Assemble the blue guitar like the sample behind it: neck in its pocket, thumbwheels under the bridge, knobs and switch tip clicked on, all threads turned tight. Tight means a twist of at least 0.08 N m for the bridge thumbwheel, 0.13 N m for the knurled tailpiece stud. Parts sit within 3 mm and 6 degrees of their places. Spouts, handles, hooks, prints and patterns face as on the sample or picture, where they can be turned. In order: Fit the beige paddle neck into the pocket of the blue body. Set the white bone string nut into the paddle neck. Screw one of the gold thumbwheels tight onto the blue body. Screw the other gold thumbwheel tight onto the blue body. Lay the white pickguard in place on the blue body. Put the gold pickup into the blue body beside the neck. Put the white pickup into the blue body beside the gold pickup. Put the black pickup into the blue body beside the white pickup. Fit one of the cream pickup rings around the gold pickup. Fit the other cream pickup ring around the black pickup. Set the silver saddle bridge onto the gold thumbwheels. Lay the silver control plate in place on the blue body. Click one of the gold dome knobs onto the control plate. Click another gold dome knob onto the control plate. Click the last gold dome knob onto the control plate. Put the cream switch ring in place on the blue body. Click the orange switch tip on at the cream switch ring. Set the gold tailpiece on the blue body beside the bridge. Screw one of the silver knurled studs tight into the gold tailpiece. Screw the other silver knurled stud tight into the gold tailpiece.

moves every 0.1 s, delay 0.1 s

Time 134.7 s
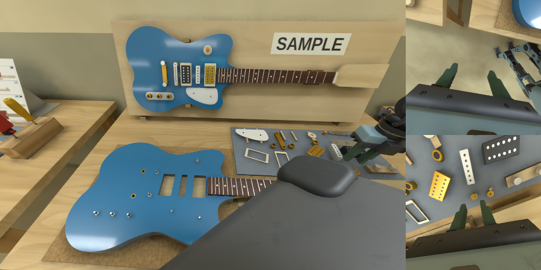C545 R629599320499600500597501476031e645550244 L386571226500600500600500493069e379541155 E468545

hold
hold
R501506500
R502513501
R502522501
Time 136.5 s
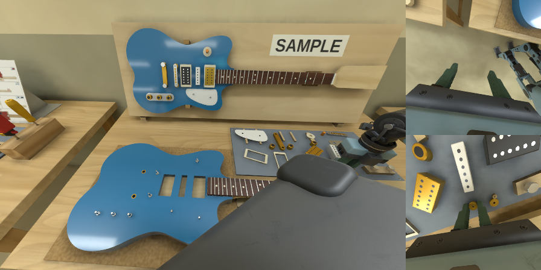C545 R630613321500600500597500476019e645553245 L386572227500600500600500493069e379541155 E468545

R500481500
R499468500e500497502
R495461501500498500500e500496505
R484467502500494500500e501494509
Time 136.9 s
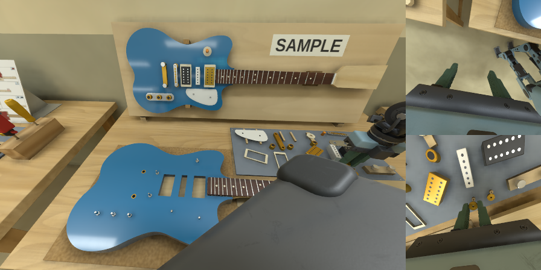C545 R629602321500600500597500477019e645551244 L386572227500600500600500493069e379541154 E468545

R472478504499490500500e502495515
R458489507500485500500e502496522
R447498508500481500500e501498530
R442500509500480500500e500498537
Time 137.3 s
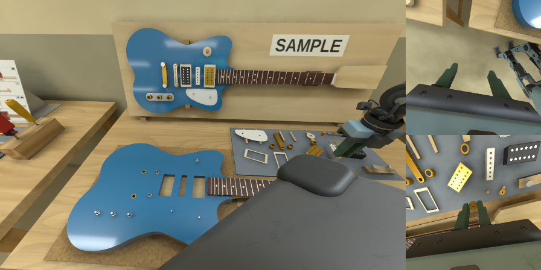C545 R612595324500600500600500499019e646550254 L386572227500600500600500493069e379541155 E468545

R442501509500480501500e497497543
R443500509500480501500e495498546
R443500508500479501500e490495551
R442501507500479501500e486495554
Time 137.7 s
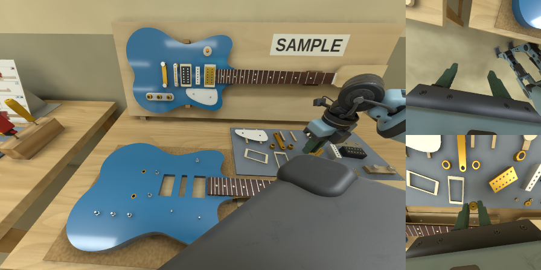C545 R589594327500600500597500525019e644548269 L386572227500600500600500493069e379541155 E468545

R442501505500480500500e481495556
R442500502500480500500e476494556
R442500500499479501500e471494555
R443500498500479501500
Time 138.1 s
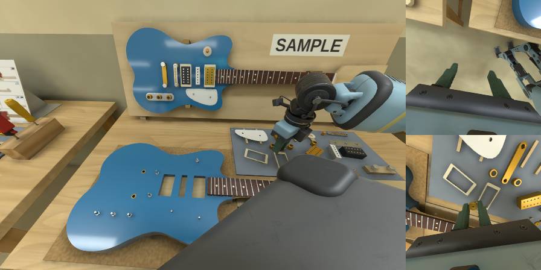C545 R564594328501600500584499554019e636546293 L386572227500600500600500493069e379541155 E468545

R443500495500479501500
R443500491500479501500
R444500489500479500500
R444500487500479500500e446494541
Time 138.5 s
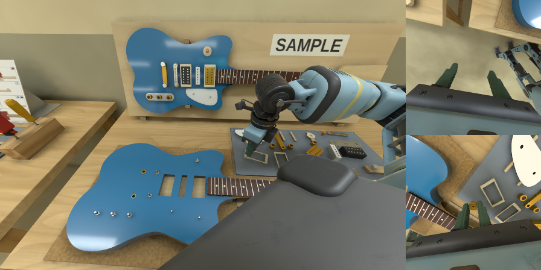C545 R538594325500600500562500578019e619544315 L386572227500600500600500493069e379541155 E468545

R444500484500479501500
R445499481500479501500
R446499479500479501500
R447500477500479500500
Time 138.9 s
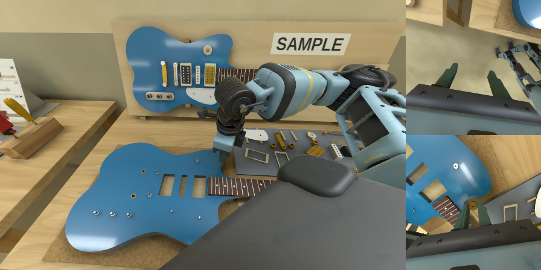C545 R514593316500600500535500594019e594541331 L386571226500600500600500493069e379541155 E468545

R447500476500479500500e438496514
R447500476499480501500e438494507
R447500475500480501500
R448501475500479500500
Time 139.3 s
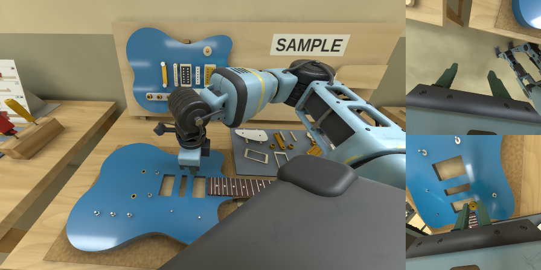C545 R491594306500600500504500600019e566540337 L386572227500600500600500493069e379541155 E468545

R448501475500480501500
R451502477500484501500
R456504479500488501500
R467505484500493501500
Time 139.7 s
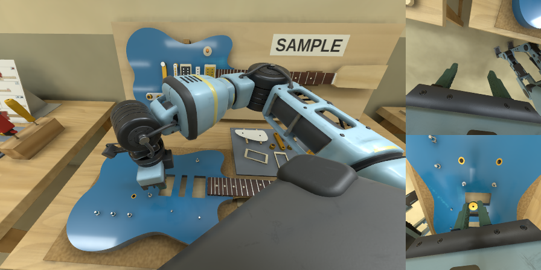C545 R469595295500600500477500597019e539541334 L386572227500600500600500493069e379541155 E468545

R479505490
R490503496
R497502499500500500500
hold
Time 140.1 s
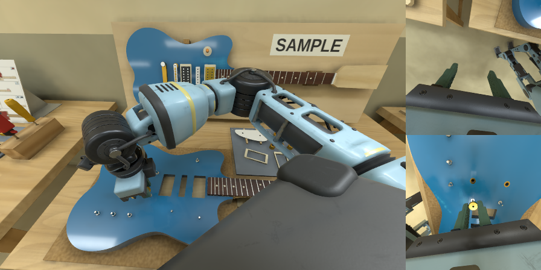C545 R461597291500600500473500596019e529542330 L386572227500600500600500493069e379541155 E468545

hold
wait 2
R501499501
hold
hold
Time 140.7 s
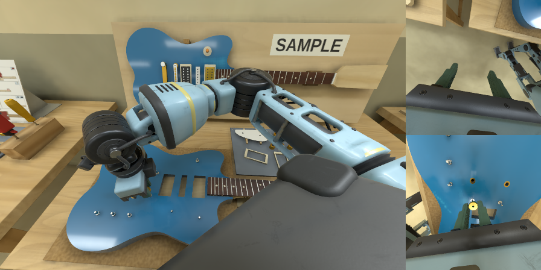C545 R461597291500600500473500596019e529543330 L386572227500600500600500493069e379541155 E468545

hold
R500505499e500499500
R500508498
R500508498
R500506499
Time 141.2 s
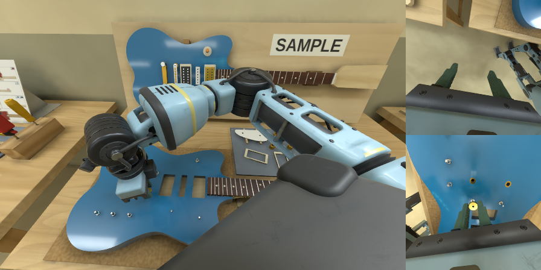C545 R461599291500600500473500596019e528542330 L386572227500600500600500493069e379541155 E468545

R501505500
R501504500
R500502500
hold
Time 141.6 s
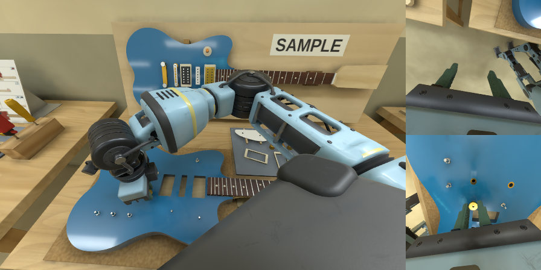C545 R462601290500600500473500596019e529544330 L386572227500600500600500493069e379541155 E468545

hold
R500503500
R500505500
R500506500
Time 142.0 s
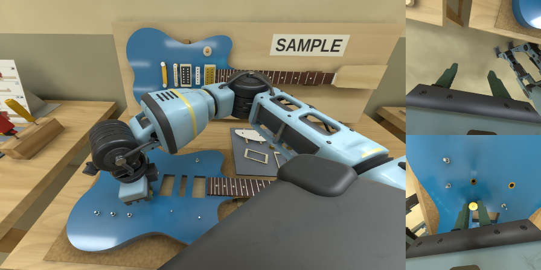C545 R461602290500600500473500596019e528544330 L386572227500600500600500493069e379541155 E468545

R500506500500504500500
R500504500500524500500
R500502500500546500500
R500502500499556500500
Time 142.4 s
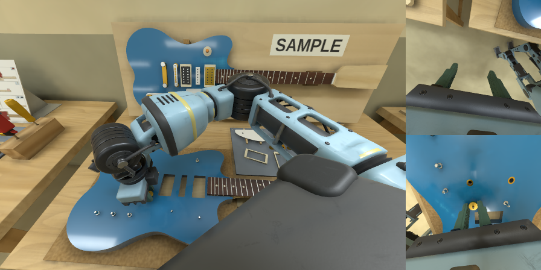C545 R461603291500600500497499600019e528545330 L386572227500600500600500493069e379541155 E468545

R500502500500558500500e500499500
R500502500500559499500
R500502500500559499500
R500502500500559500500
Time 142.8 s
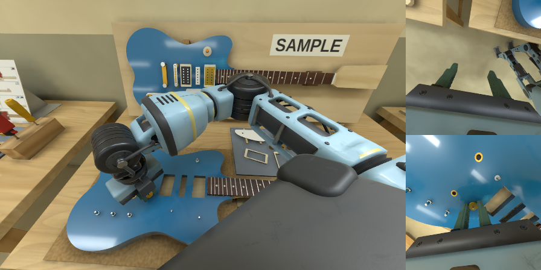C545 R461603290500600500574500567019e528545330 L386572227500600500600500493069e379541155 E468545

R500502501500559500500
R500502501500558500500e500499500
R500502501500558499500
R500502501500559499500
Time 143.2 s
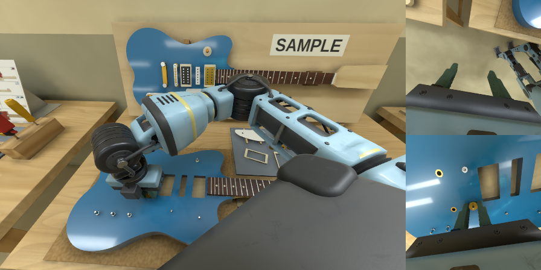C545 R461603290500600500599500487019e528546330 L386572227500600500600500493069e379541155 E468545

R500502501500559500500
R500502501500559500500
R500502501500559499500e500499500
R501502501500559499500
